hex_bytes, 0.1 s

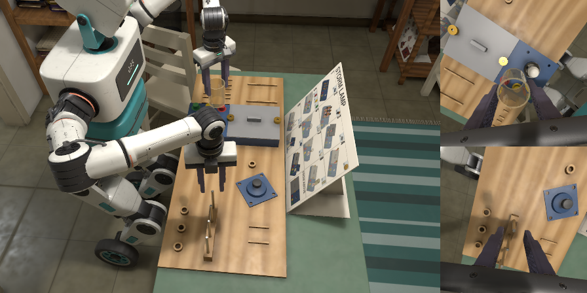R -38 894 602, 0 100 0, 100 0 7, 41. L -27 858 975, 1 100 1, -82 2 -57, 58. Base. Camera 1049, -1 77 64, 100 2 0

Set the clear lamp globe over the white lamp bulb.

800800800800800800ADA8018AF8338038017BB96E800800800
